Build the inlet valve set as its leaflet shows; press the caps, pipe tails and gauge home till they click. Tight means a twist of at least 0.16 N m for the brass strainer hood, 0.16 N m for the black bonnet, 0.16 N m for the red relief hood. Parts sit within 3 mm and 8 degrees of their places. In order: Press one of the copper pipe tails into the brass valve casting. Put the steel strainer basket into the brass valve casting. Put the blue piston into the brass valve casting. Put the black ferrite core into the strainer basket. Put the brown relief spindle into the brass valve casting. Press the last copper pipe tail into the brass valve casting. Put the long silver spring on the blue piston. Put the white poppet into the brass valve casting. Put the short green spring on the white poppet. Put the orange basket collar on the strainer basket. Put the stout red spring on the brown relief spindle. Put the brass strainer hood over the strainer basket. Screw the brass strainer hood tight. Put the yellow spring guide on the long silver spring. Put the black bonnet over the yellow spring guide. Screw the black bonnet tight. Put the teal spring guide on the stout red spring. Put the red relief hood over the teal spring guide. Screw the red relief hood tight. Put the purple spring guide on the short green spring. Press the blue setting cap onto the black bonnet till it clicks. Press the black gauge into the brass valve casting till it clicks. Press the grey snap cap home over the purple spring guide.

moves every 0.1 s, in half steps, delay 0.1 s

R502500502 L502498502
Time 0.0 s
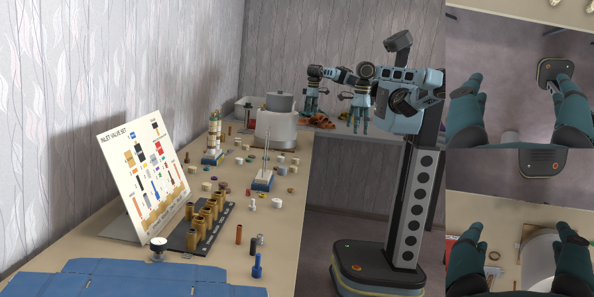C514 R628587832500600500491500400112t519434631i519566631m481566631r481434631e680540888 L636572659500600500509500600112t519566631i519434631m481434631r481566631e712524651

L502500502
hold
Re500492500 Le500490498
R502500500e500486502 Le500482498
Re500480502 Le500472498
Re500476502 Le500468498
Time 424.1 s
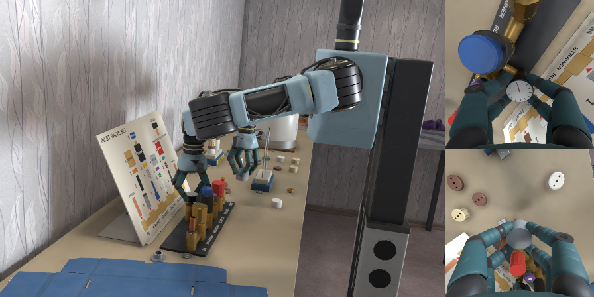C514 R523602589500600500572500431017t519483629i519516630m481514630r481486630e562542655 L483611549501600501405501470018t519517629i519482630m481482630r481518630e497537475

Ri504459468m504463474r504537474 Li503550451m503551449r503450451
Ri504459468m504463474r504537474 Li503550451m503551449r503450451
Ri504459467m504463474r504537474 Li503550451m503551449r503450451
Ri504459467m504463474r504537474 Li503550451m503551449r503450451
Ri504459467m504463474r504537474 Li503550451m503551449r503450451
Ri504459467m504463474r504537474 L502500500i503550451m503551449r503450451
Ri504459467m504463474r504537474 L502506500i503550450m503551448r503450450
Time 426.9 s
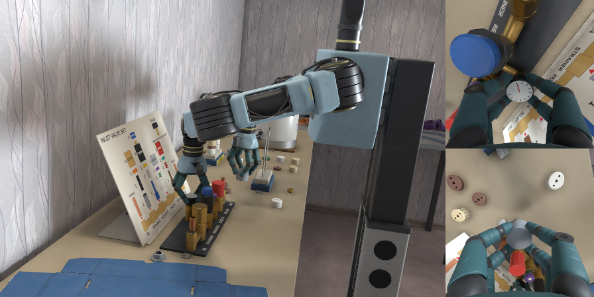C514 R523602589500600500572500431017t519483629i519516630m481514630r481486630e562542655 L483613549501600502405501470018t520516628i519482630m481482630r481518630e497538476

Ri505459467m505463474r505537474
Ri505459467m505463474r505537474
Ri505459467m505463474r505537474
Ri505459467m505463474r505537474
Ri505459467m505463474r505537474
Ri505459467m505463474r505537474 L502498500
Ri505459467m505463474r505537474
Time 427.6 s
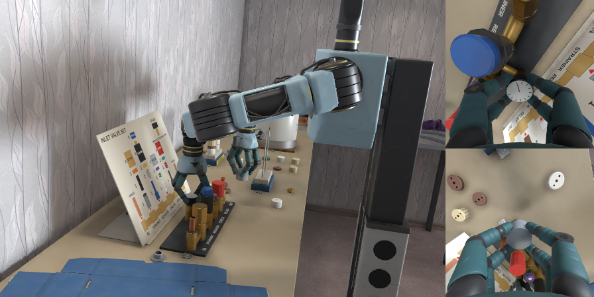C514 R523602589500600500572500431017t519483629i519516630m481514630r481486630e562542655 L483613549501600502405501470018t520516628i519482630m481482630r481518630e497538475

Ri505459467m505463474r505537474
Ri505459467m505463474r505537474
Ri505459467m506463474r506537474
Ri505459467m506463474r506537474
Ri505459467m506463474r506537474
Ri505459467m506463474r506537474
Ri505459467m506463474r506537474 Lt499470482i500545465m500545465r500455466
Ri505459467m506463474r506537474 Lt499488495i500521491m500521491r500479491
R502498500i505459467m506463474r506537474 L502494500t500501500i500499500m500499500r500501500
R498490494i505459467m506463474r506537474 Lt500503500i500497500m500497500r500503500
R494478490i505459467m506463474r506537474 Lt500504500i500496500m500496500r500504500
R490468484i505459467m506463474r506537474 Lt499509501i500492500m500492500r500508500
R488464480i505459467m506463474r506537474 L502496498t499511501i500491500m500491500r500509500
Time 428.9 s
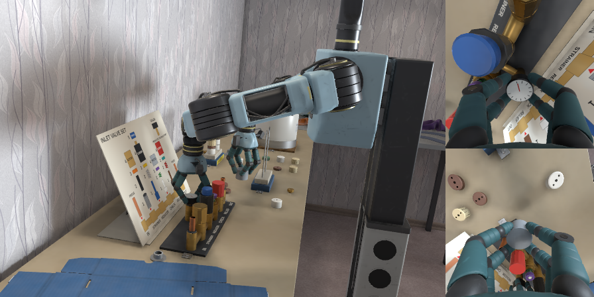C514 R522600588500600500572500431017t519483629i519516630m481514630r481486630e560541654 L483612549501600502405501470027t520521629i519478630m481477630r481522630e497537475

R480466468i505459466m506463474r506537474 Lt498510502m500493501r500507501
R470472454500500498500i505459466m506463474r506537474 L502494498t499504502i500497501m500497501r500503501
R462474442i505459467m506463474r506537474 L502476498t499500501
R458476436i505459467m506463474r506537474 L502448494
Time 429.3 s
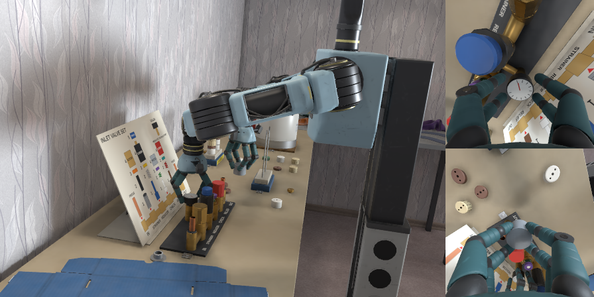C514 R519595583500600500572500430017t519483629i519516630m481514630r481486630e553542650 L483612549501600501405501470045t519531631i519470631m481470631r481530631e497537475

R458480434500498500500i505459467m506463474r506537474 L502412482
R458486432i505459467m506463474r506537474 L504384462
R458492430i505459467m506463474r506537474 L508380430
R456496428i505459467m506463474r506537474 L513390398
